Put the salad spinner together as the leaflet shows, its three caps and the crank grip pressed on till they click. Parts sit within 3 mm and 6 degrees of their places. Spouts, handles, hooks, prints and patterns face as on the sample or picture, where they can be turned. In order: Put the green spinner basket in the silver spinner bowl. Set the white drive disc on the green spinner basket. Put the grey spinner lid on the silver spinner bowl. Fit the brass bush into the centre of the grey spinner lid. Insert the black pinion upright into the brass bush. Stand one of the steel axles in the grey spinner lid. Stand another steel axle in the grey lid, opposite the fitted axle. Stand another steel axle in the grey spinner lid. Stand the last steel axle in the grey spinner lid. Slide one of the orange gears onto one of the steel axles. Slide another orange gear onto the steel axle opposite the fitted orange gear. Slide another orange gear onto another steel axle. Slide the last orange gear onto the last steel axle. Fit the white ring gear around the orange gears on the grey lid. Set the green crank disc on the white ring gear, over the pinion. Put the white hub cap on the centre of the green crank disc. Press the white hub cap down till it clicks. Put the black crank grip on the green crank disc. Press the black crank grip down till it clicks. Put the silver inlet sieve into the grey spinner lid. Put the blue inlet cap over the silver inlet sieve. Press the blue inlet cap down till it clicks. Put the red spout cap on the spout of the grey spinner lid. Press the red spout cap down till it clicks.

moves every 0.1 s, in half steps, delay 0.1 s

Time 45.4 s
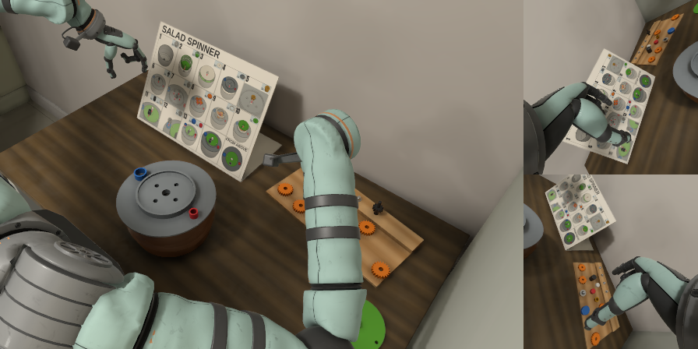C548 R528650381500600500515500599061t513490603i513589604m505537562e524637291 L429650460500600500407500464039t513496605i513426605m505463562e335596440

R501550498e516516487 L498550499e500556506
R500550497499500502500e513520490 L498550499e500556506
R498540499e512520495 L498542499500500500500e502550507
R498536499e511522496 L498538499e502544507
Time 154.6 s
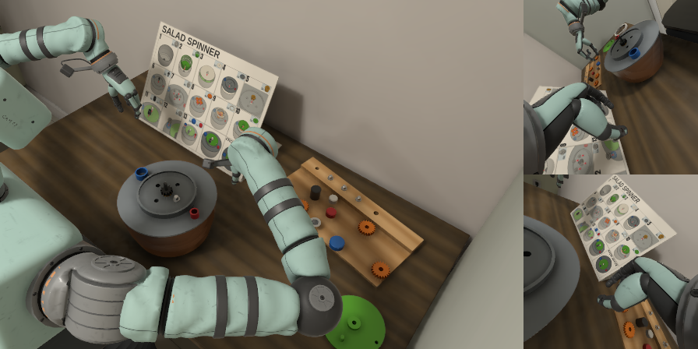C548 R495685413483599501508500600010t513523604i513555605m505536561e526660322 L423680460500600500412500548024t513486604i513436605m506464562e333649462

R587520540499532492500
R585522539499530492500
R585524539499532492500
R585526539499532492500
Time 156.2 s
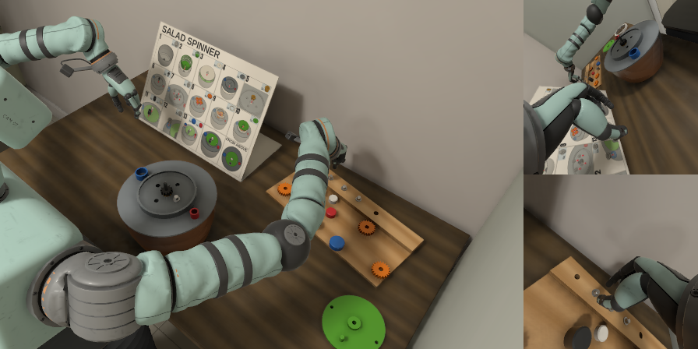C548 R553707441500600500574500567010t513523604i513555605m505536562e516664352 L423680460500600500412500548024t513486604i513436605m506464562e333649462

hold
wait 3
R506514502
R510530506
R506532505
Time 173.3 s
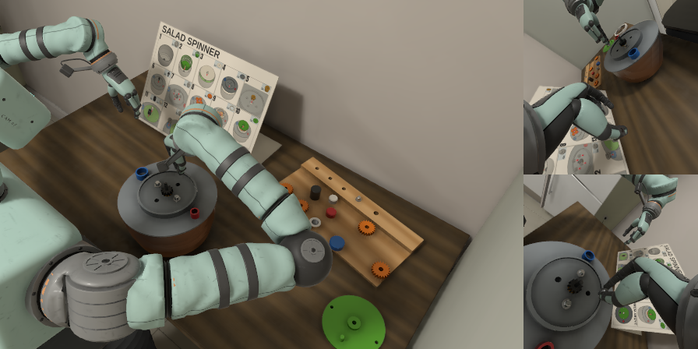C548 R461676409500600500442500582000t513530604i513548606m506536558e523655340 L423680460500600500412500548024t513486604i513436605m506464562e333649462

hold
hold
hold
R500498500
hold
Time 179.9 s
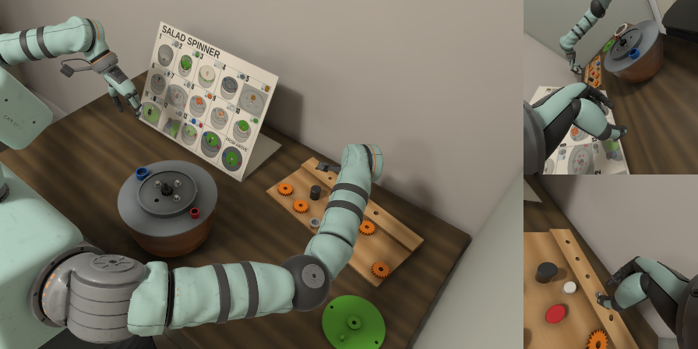C548 R566704422499600500549500587010t512523604i513555605m505536562e523665335 L423680460500600500412500548024t513486604i513436605m506464562e333649462

hold
hold
hold
hold
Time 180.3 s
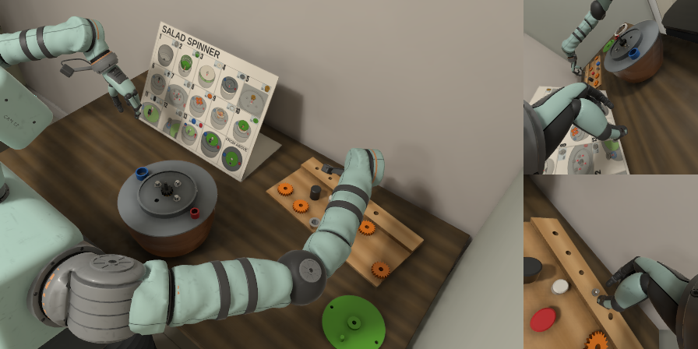C548 R569707422500600500554500584010t512523604i513555605m505536562e522666337 L423680460500600500412500548024t513486604i513436605m506464562e333649462

R498498499
hold
hold
R497496497
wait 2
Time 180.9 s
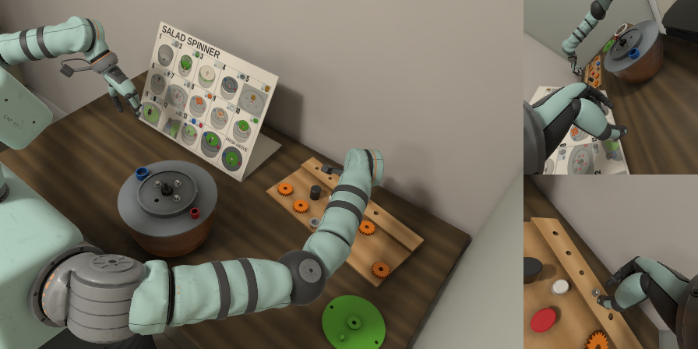C548 R569707422500600500554500584010t512523604i513555605m505536562e522666337 L423680460500600500412500548024t513486604i513436605m506464562e333649462

hold
R502514504
R505530510
R505530507
R500524500
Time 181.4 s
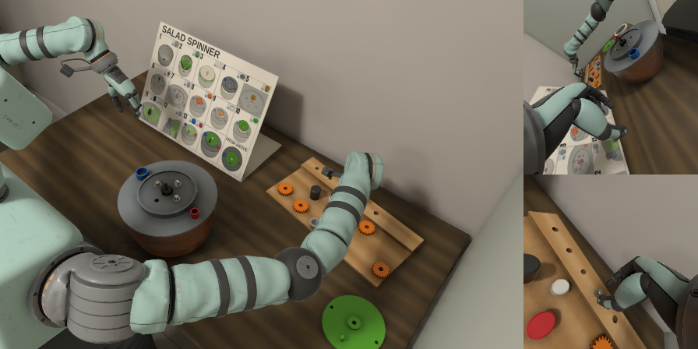C548 R570711424500600500554500584010t512523604i513555605m505536562e521667340 L423680460500600500412500548024t513486604i513436605m506464562e333649462

R497512497
hold
hold
Rt501503500i500498500
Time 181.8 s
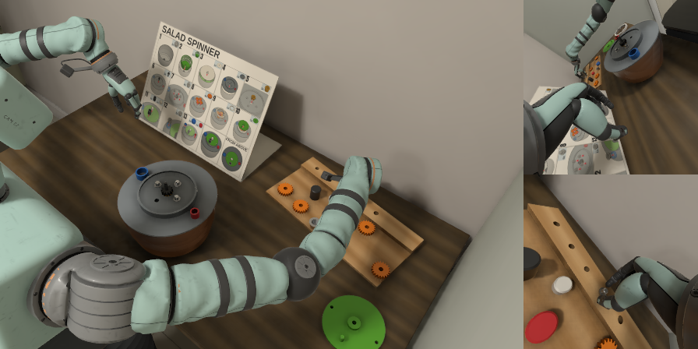C548 R570715424500600500554500584010t512523604i513555605m505536562e520669341 L423680460500600500412500548024t513486604i513436605m506464562e333649462

Rt501505500i500496500
hold
Rt500504500i500496500
Rt500504500i500496500
Rt500504500i501496500
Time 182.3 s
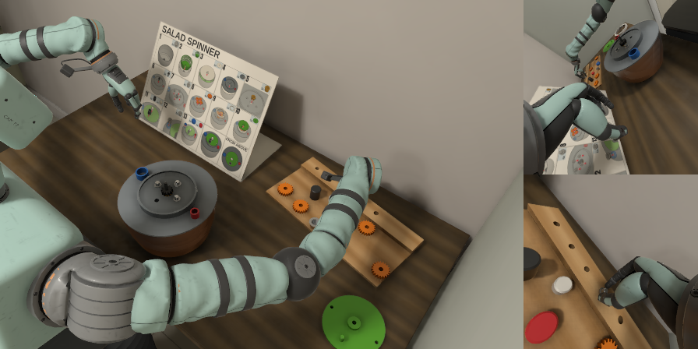C548 R570715424500600500554500584003t513528604i513551605m505536562e520669341 L423680460500600500412500548024t513486604i513436605m506464562e333649462

Rt500504500i501495500
Rt500502499i500498499
Rt500503498i500496498m500500498
Rt500505498i500495498m500500497
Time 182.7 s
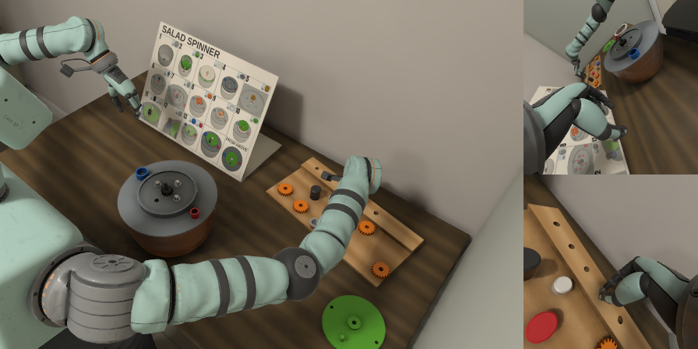C548 R570715424500600500554500584000t513530605i513549606m505536562e520669341 L423680460500600500412500548024t513486604i513436605m506464562e333649462

Rt500506499i501495499
Rm500500497
hold
hold
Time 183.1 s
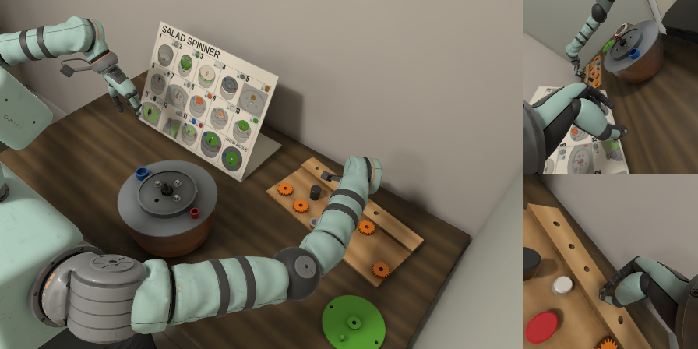C548 R570715424500600500554500584000t513530605i513549605m505537559e520669341 L423680460500600500412500548024t513486604i513436605m506464562e333649462

hold
R497470497500494500500
R488442495500488500500
R458440490502478501500
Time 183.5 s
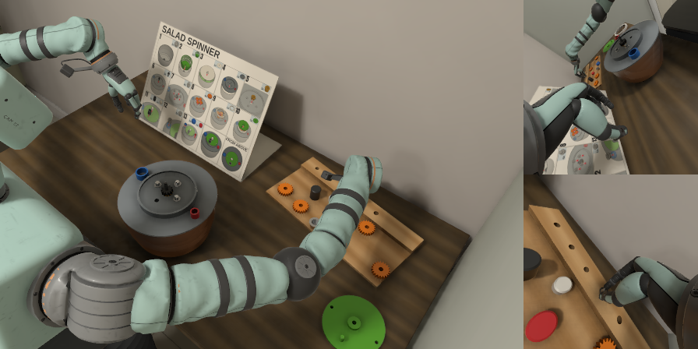C548 R570714424500600500554500584000t513530605i514549606m505537558e521668340 L423680460500600500412500548024t513486604i513436605m506464562e333649462

R428448483502468501500
R413452478500462500500
R409456477500462500500
R406458477499462502500
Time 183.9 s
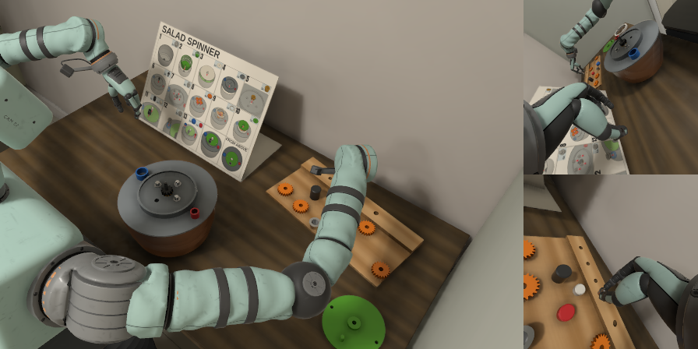C548 R557701421501600500533499594000t512530605i514549606m505537558e524666330 L423680460500600500412500548024t513486604i513436605m506464562e333649462

R406458477499462502500
R406458477500462503500t502505499
R406458477499462504500
R406458477499462502500
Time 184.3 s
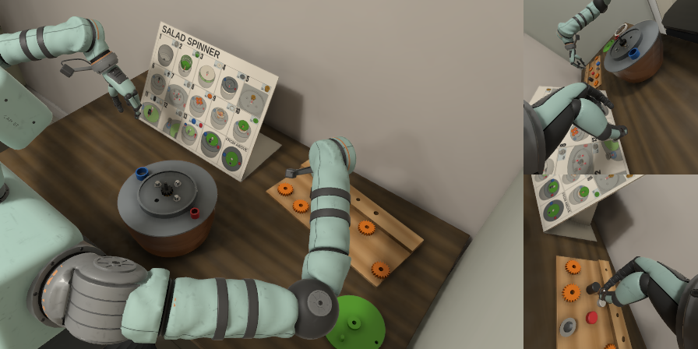C548 R539693417502600500509499600000t512530605i514549606m505537558e525663322 L423680460500600500412500548024t513486604i513436605m506464562e333649462

R406460477499462502500
R403464478500462503500
R403466478500462503500
R403470478499462502500
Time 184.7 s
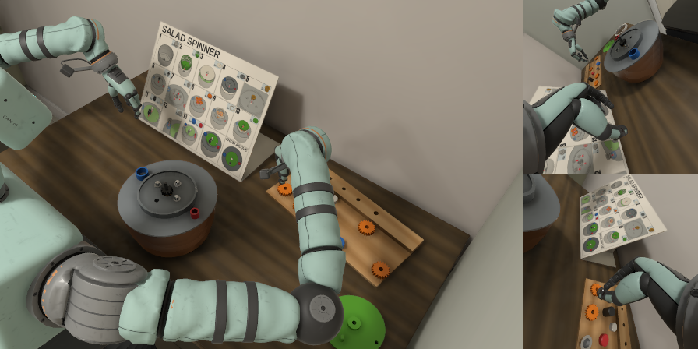C548 R516684412501600501477500597000t514530605i514549606m505537558e526660319 L423680460500600500412500548024t513486604i513436605m506464562e333649462

R402474476499462502500
R402478476500462503500
R400482475499462502500
R399484477499462502500
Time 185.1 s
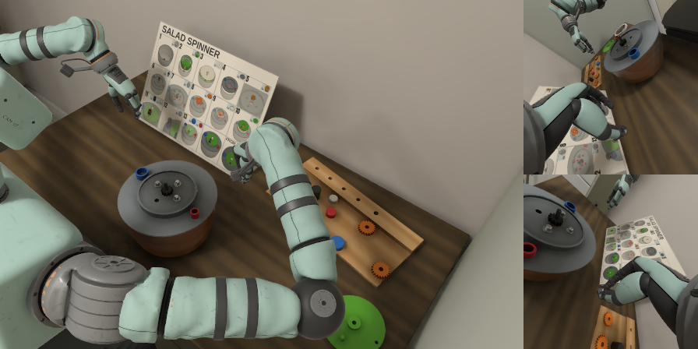C548 R495678407501600501450500587000t514530605i514549606m505537558e526658321 L423680460500600500412500548024t513486604i513436605m506464562e333649462

R398484478499462502500
R399484477499462502500
R399484477500462503500
R399486477500462503500e486508559
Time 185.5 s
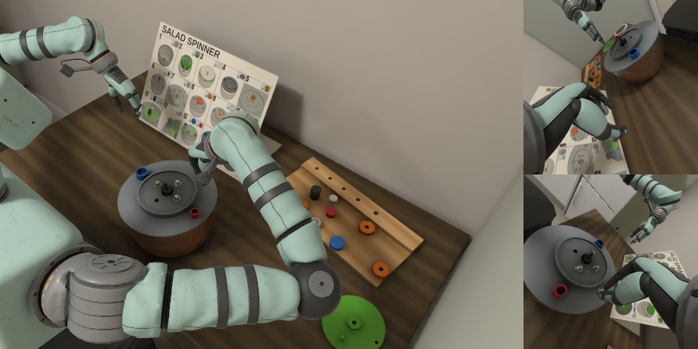C548 R473676402501600500428501569000t514530605i514549606m505537558e526657329 L423680460500600500412500548024t513486604i513436605m506464562e333649462

R402488476499462502500e482510567
R422502480499466502500
R448516487500472503500
R475512492500484503500
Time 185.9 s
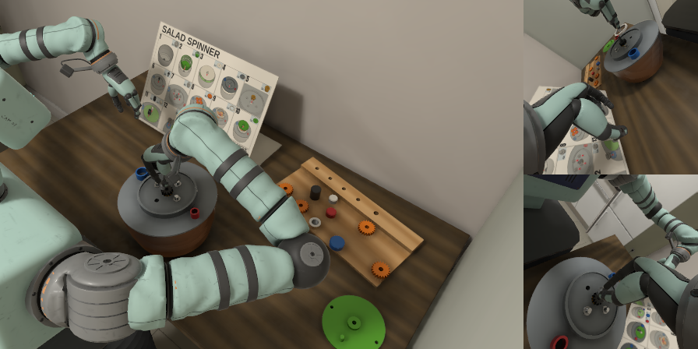C548 R454674398501600500413501549000t514530605i514549606m505537558e522658342 L423680460500600500412500548024t513486604i513436605m506464562e333649462

R494502495
hold
hold
hold
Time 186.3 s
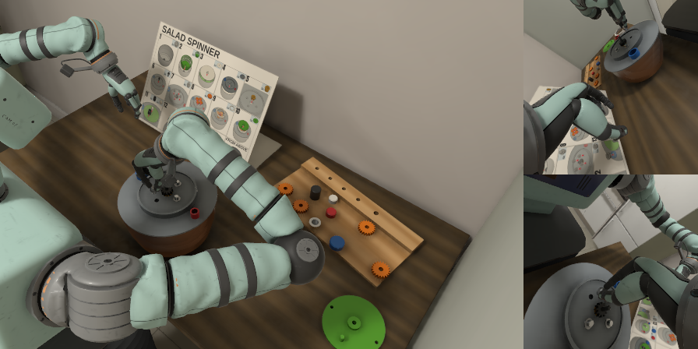C548 R450676397500600500408500540000t514530605i514549606m505537558e521660344 L423680460500600500412500548024t513486604i513436605m506464562e333649462

hold
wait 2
Rt499505498
hold
hold
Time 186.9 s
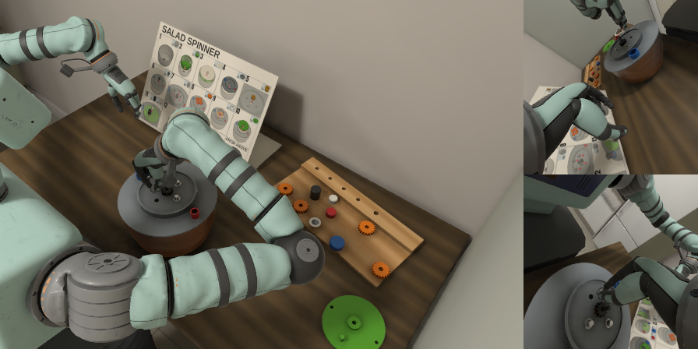C548 R450676397500600500408499540000t513531605i514549606m505537558e521660344 L423680460500600500412500548024t513486604i513436605m506464562e333649462

R498512499
R500526500500498500500
R501526498
R500520497
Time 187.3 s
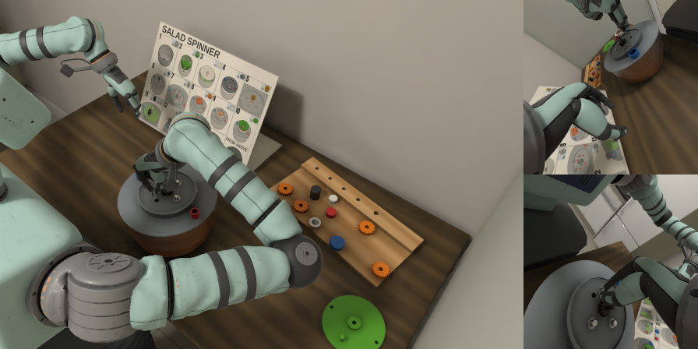C548 R450680397499600500408499539000t512531604i514549606m505537558e521662343 L423680460500600500412500548024t513486604i513436605m506464562e333649462

R500514497
R500510497
R500510497t501504499
R500512497
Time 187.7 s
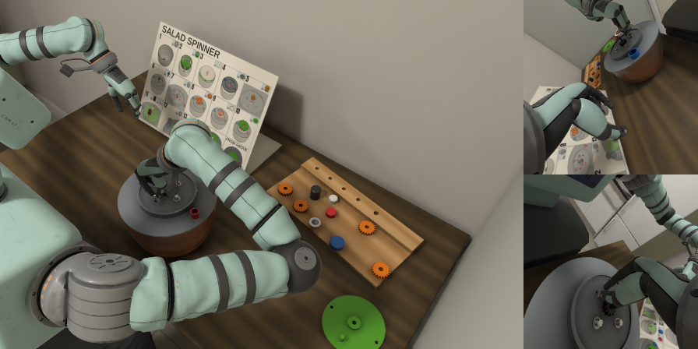C548 R450683397500600500408499539000t512532604i514549606m505537558e520665342 L423680460500600500412500548024t513486604i513436605m506464562e333649462

Rt502501500
R503508497
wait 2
R503502497
R503498497
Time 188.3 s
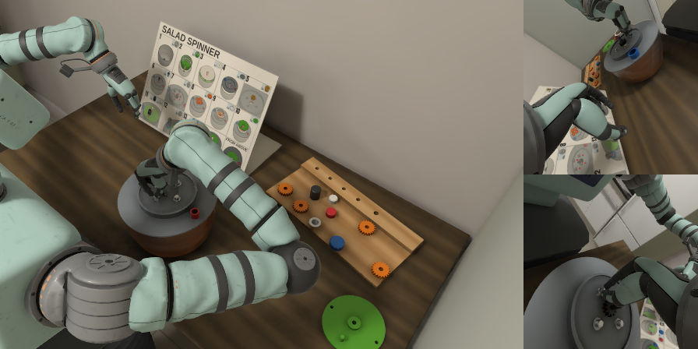C548 R449684397500600500408499539000t512534603i513550606m505537558e520666342 L423680460500600500412500548024t513486604i513436605m506464562e333649462

R503496497
hold
Rt502501500
hold
Rt501501500
R503502497
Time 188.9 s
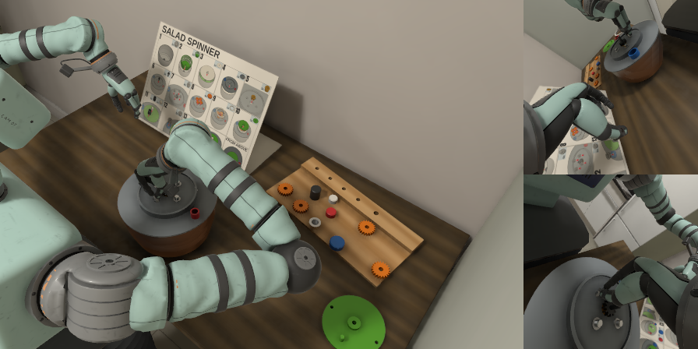C548 R450683397499600500408499539000t514533604i514549606m505537558e520665342 L423680460500600500412500548024t513486604i513436605m506464562e333649462

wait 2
R503502497
hold
R501498496
hold
R501498498t500501500
R503496500
R504498498
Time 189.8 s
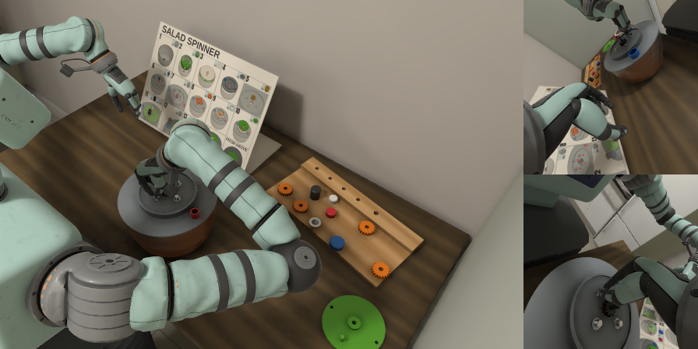C548 R450683397499600500408499539000t514533604i514549606m505537558e520665342 L423680460500600500412500548024t513486604i513436605m506464562e333649462

R503502497t499502499
R500502497
R498502496i500496499
R501502496
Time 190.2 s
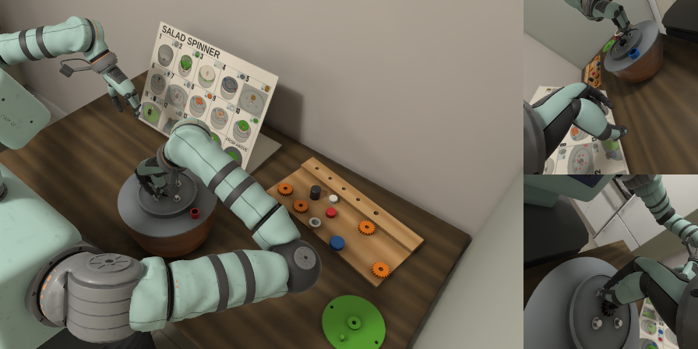C548 R450683397499600500408499539000t514534604i514547605m505537558e520665342 L423680460500600500412500548024t513486604i513436605m506464562e333649462

R505498497
R504498495
R502500494
R501498493
